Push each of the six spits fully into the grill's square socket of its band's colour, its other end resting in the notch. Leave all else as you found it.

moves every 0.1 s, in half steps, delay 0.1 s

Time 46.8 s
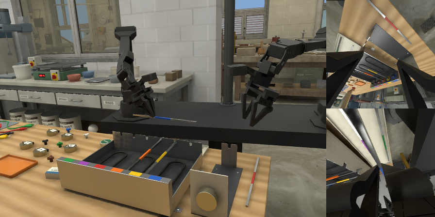C517 R486575488555580477544496590005 L555563424466594498494496400066

R537468434490542513500
R538468430489544515500
R537472430489544515500
R537472428486544517500
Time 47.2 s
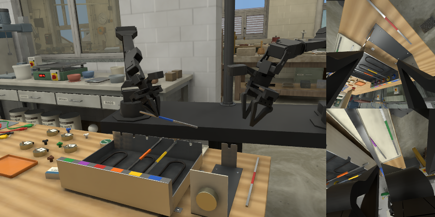C517 R490574482544583467561499579005 L555563424466594498494496400066

R535470427486544517500
R537470428486542517500
R537470430486542517500
R537470430486542517500
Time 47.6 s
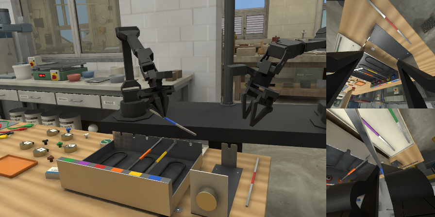C517 R494573472526586456581506559005 L555563424466594498494496400066

R536470432486542519500
R536470432486542519500
R535470434486542517500
R535472434489544515500
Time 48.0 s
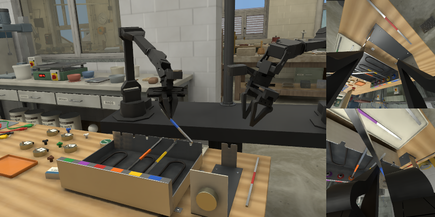C517 R499571462502586449593517532005 L555563424466594498494496400066

R535476435489546515500
R536480438489548515500
R540488439490548513500
R541494442490548513500
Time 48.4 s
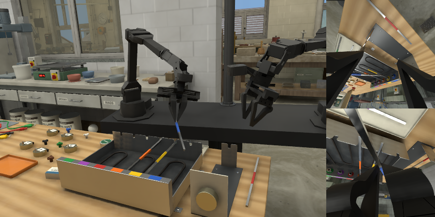C517 R503571454483584449596525510005 L555563424466594498494496400066

R541498442490548513500
R539502443490548512500
R528510437490546512500
R514518435489542509500
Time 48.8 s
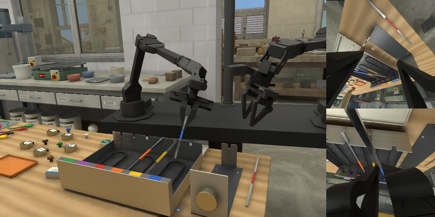C517 R509574444460580455592534480005 L555563424466594498494496400066

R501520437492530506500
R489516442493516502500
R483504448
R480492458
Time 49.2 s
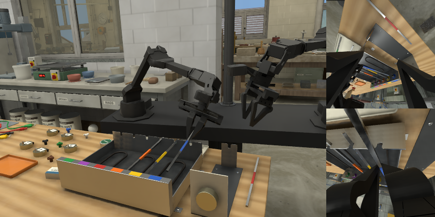C517 R511581437449577462585539464005 L555563424466594498494496400066

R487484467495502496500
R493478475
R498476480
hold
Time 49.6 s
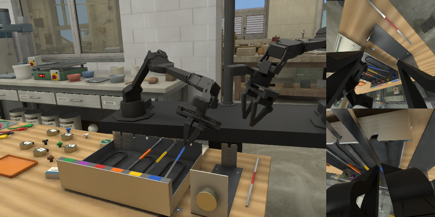C517 R508583432448577463584539463005 L555563424466594498494496400066

hold
hold
R504464495484496499500
R509456499474492502500
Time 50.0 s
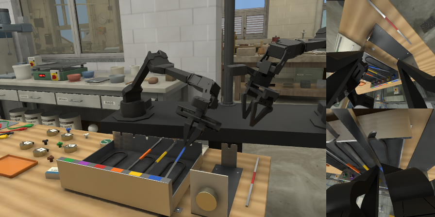C517 R508583432448577463584539463005 L555563424466594498494496400066

R514452502467490506500
R520442502465486506500
R516452497473488506500
R504466487484494503500
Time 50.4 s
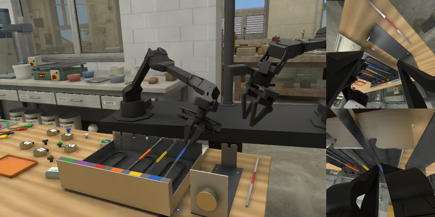C517 R509584432446569452584538462005 L555563424466594498494496400066

R494468479
R492468479
R491470476
R492474479
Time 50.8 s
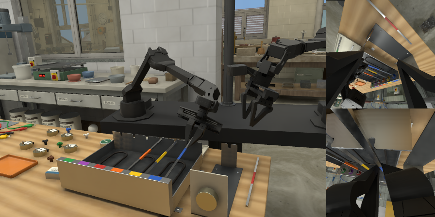C517 R509584432446567449584539462005 L555563424466594498494496400066

hold
R498474485
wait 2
R498470485
R495468482
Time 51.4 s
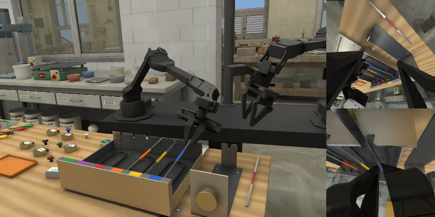C517 R508584431446567450584539462005 L555563424466594498494496400066

R492466479
R491468476
R489470474
R491472476
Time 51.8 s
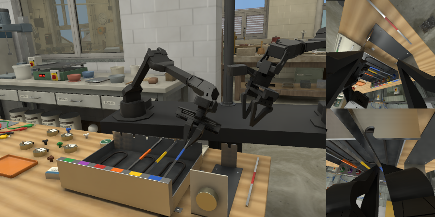C517 R507583429446567449584539462005 L555563424466594498494496400066

R494472479
hold
hold
R498472487
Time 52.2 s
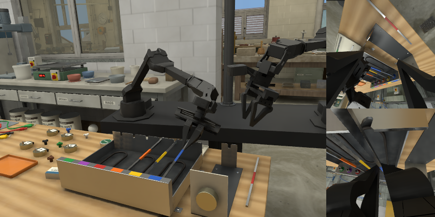C517 R506583428446567449584539462005 L555563424466594498494496400066

R497474489
R501482490491498501500
R503492490487498502500
R494500486484500505500
R487502481486500506500
R484492476488500505500
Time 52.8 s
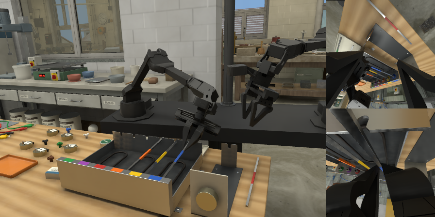C517 R506584427445565447584538461005 L555563424466594498494496400066

R484482472
hold
hold
hold
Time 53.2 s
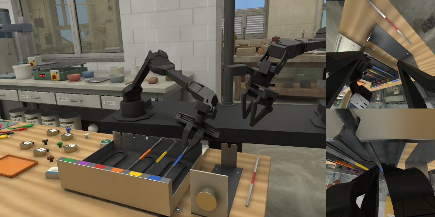C517 R506586426444562445583540461005 L555563424466594498494496400066

R484472478492500498512
hold
hold
R492474487
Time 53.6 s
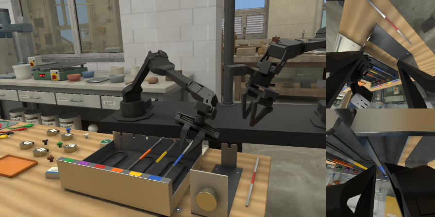C517 R505586425444562444583539461017 L555563424466594498494496400066

hold
hold
R509450490493500496500 L500474506496490507497
R516426490491498495508 L507474513496480507492
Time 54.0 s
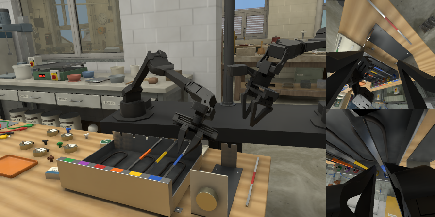C517 R504586424444562445583539460017 L555563424466594498494496400066

R518390491490498493500 L512476521495466509500
R516364495490498493509 L513472525495458511495
R516350497 L515478526495454511500
R511356497 L518484524495452509496
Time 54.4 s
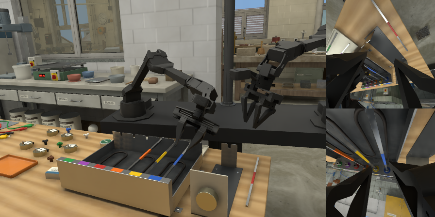C517 R504578423444562445583540461034 L557566426467594492514496401053

R509386499 L518486522495450509500
R509414499490500493500 L518486522495450509500
L518488524493452508500
L516490524493452508495
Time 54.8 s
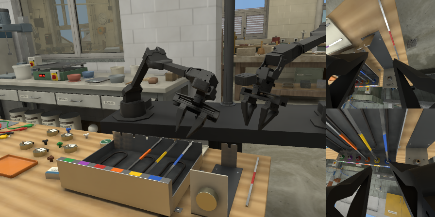C517 R505569423444562445583539460034 L561570429470594482542497409049

L516494524494452506500
L514502523496452507495
L516518522496452505500
L517538518497452503495
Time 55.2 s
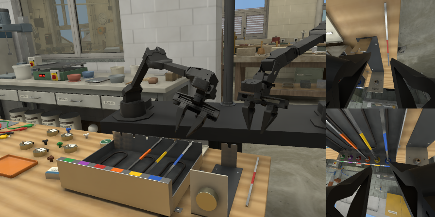C517 R505569424444562445583539460034 L565575432476594474566496425039

L514562515497454503500
L508582509497458503500
L497588491497466503500
L487572475496478505500
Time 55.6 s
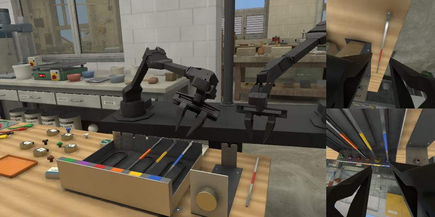C517 R505568424444562445583539460034 L567586434483593468584497446034

L483548467496488505500
L483526467496496505500
hold
hold
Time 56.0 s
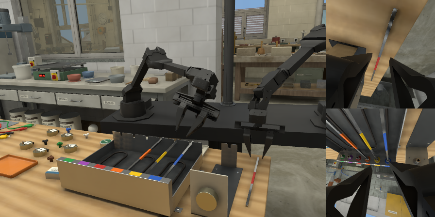C517 R505568424444562445583539460034 L566597432486593467587496451034

R507446498
hold
L487484488496500505480
L485494481
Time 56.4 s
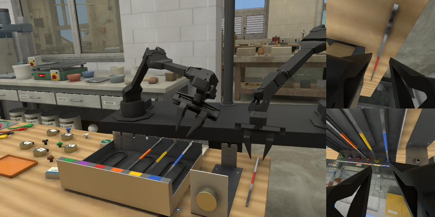C517 R505568424444562445583539460034 L566597431486593467587496452032

L481504473
L478510468
L479510466
L480506469
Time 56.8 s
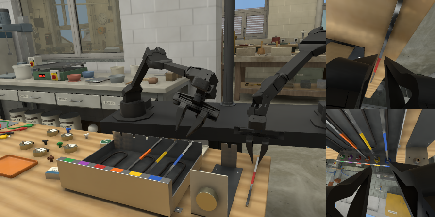C517 R505568424444562445583539460034 L565600429486593467588496452014

L481502473
L482498478
L482494478
hold
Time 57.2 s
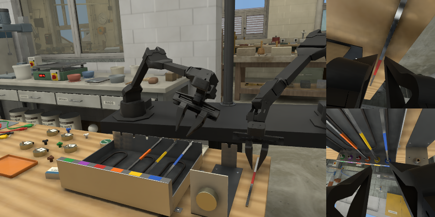C517 R505568424444562445583539460034 L563604427486593467588496452014

hold
hold
hold
L489480488496500505486
hold
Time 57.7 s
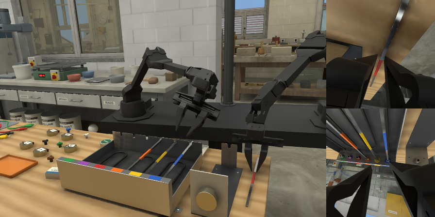C517 R505568424444562445583539460034 L563605426486593467588496452014

hold
L489480488
L489476488
L483456493496500507500
L478430495495502511500
L478390497
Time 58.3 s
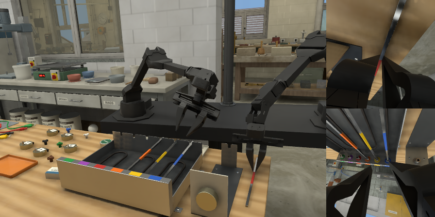C517 R505568424444562445583539460034 L563605426486593467588496452005

L479348500
L482316498492500512500
L485308500
L487330500
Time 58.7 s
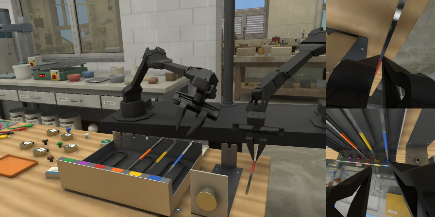C517 R505568424444562445583539460034 L563593426486593467588496452005

L487358500
L487396500
L487424500
hold
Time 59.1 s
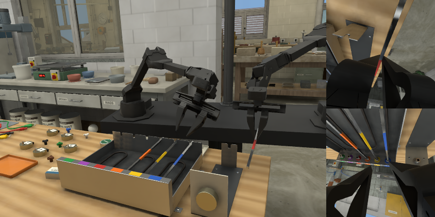C517 R505568424444562445583539460034 L563577426486593466588496453005

hold
R501450503495494488500 L487452502493508508500
R496452507500488481500 L484458503489516507500
R493450515505480472500 L477458506484528505500
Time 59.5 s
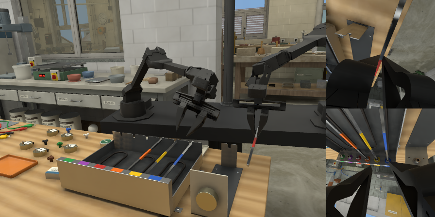C517 R505568424445562445583538460034 L563576426486593466588496452005

R488448519506476466500 L469458505479538506500
R487448523508474461500 L462456507475544507500
R487448527509472459500 L460454506475548507500
R490450531509470457500 L460452506472548508500
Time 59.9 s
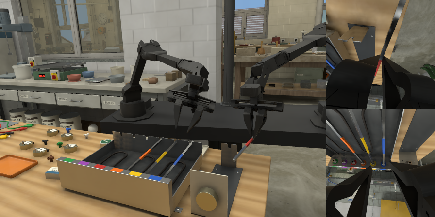C517 R505567427462573444592528474034 L560576427481591463578491439005

R493450529510470455500 L460450506472550508500
R495450530510470455500 L460448506472548508500
R495450530510472455500 L458448508473550506500
R496450532509472457500 L458448508475548507500
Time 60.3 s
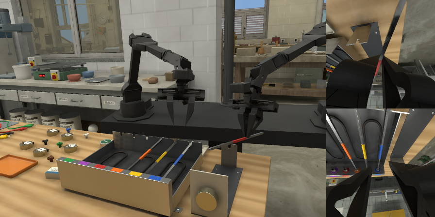C517 R504566432488584447599510492034 L555576428471586459559482422005

R496452532509472457500 L460450508474548509500
R496452534511472457500 L463456505477548507500
R495454536512472455500 L465464499477546506500
R495452536512474455500 L465466499477546506500
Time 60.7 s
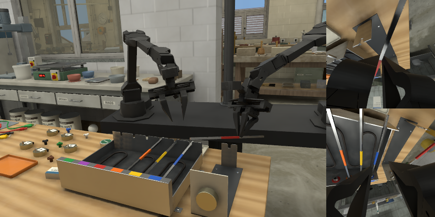C517 R504564438514589456599489510034 L550575429461582458536472411005

R497454537514474456500 L467472498477546506500
R497464537516474457500 L464468495475546507500
R498472535517474457500 L462460494475544507500
R497468530516472457500 L459460496477544507500
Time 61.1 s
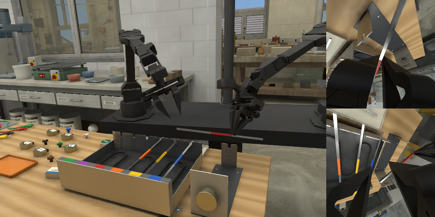C517 R504563443536588468593469522034 L545574430451578461514463408005

R496462526514472456500 L459464498477544507500
R497468522514472456500 L459462498477544507500
R500474519513472458500 L459464496477544507500
R516482509511476464500 L461464496477542507500
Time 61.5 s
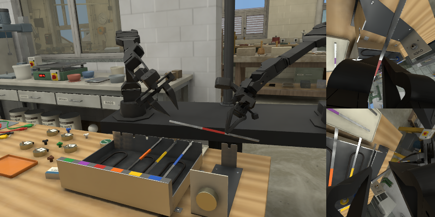C517 R503561449561578487577445533034 L540572431441573467487450414005

R529490501508480469500 L461464496479542508500
R536496492504488480500 L461464496479542508500
R533494487 L461464498479544506500
R527490487 L461464498479544506500
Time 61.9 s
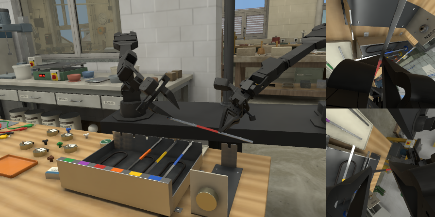C517 R505562451574567500563431536034 L535572432433570475465441427005

L460464502481544507500
R515480492495500496500 L460462502481544507500
L462464501481542507500
L463464497479542506500
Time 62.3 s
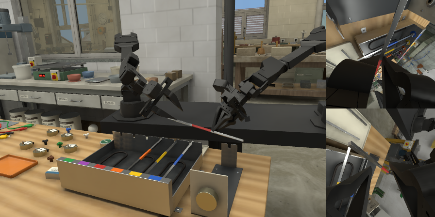C517 R508563450575566502562430536034 L530571434429569486447434446005

L465464498479542506500
R506480494 L470464497484534505500
L476464497487526507500
hold
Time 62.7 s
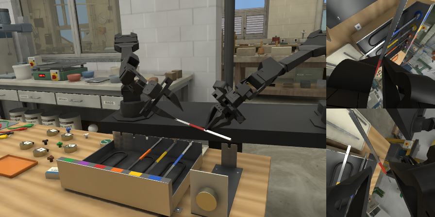C517 R508563450575566501561430536034 L525571435427568496436430467005

L490466493494506506500
hold
hold
R520490489490496497500
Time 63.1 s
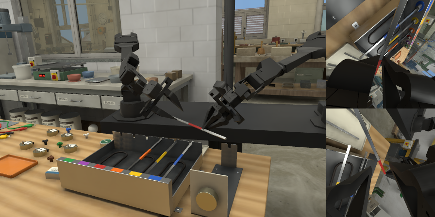C517 R508563450575566501561430536034 L524571435427568500434430473005

R534500485487490496500
R539504481
R537502482
R526492485
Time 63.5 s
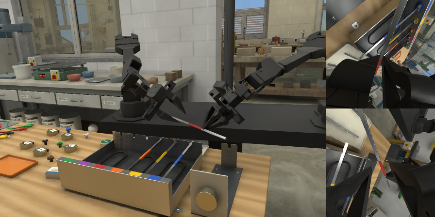C517 R511566449575566502560430540034 L524571435427568500434430473005

hold
hold
hold
R518486489495500496488
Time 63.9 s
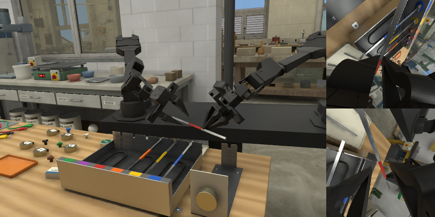C517 R513568448575566502560430540034 L524571435427568500434430473005

R528494486
R533496487
R533494489
R530488491
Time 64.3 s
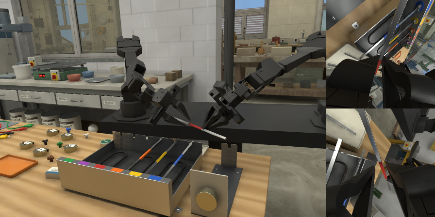C517 R515570447575566502559430540022 L524571435427568500434430473005

R524486489
hold
hold
hold
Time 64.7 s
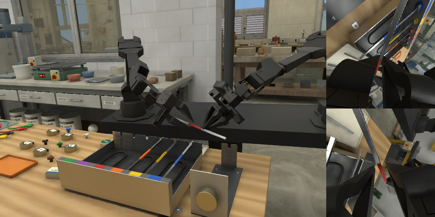C517 R517571447575566502559430540022 L524571435427568500434430473005

R511478493
R511478493494500498478
hold
hold
hold
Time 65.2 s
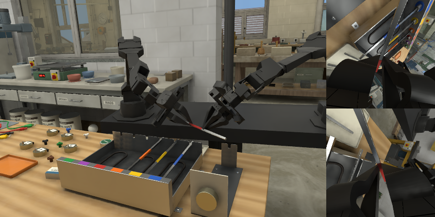C517 R517571446575566502559430540006 L524571435427568500434429473005

hold
hold
L494468492498500508512
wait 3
L499464491
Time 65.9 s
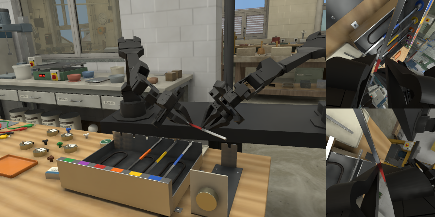C517 R518571446575566502560430540006 L524570435427568500435429473017

L506454495496498505500
L516438501496498505503
L533420508496496505500
R497474495495506496500 L546402508501490504507
R478470497495518496500 L554402502508478502500
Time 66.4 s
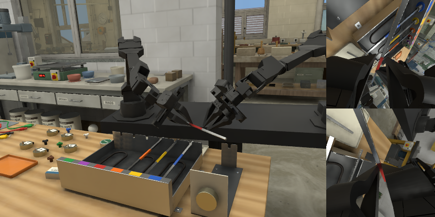C517 R518571446575566502560430540006 L527569436428569500434430473027

R453470502495532496500 L554412489515468498504
R430464503495544496500 L547422477518460497500
R416462501495552496500 L541430469518458495505
R413468502497554497500 L539438468519458493500
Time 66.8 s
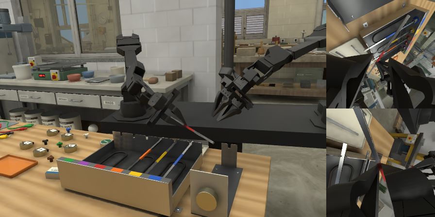C517 R511573448575566492565430530006 L534562436432573495437437454036

R417472505499556497500 L535450469519460491505
R418472508499556497500 L531462468519460491500
R420474509498556499500 L529468467521460492505
R419478506498554499500 L531470468522458490500
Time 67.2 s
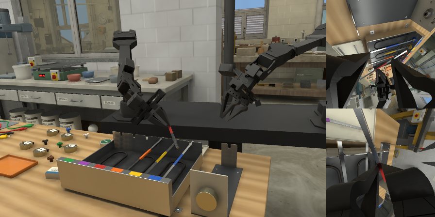C517 R498573450569567473571430508006 L540562432441580491444451433046

R417484505496554499500 L531472468522458490505
R414490507497554497500 L533476466523458488500
R410506506499554497500 L533478466523458488505
R410524499500552500500 L535478467524456489500
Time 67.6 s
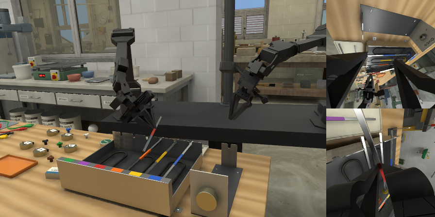C517 R486576452558568456570430486006 L545562429450586491458467415056

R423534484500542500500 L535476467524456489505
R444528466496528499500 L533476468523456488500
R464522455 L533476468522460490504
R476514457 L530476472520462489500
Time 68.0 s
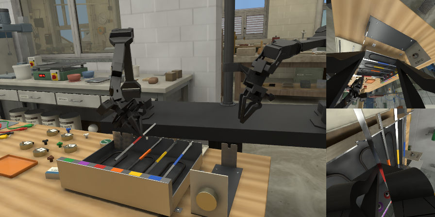C517 R475582450548569446566431471006 L551562425460592493478483404065

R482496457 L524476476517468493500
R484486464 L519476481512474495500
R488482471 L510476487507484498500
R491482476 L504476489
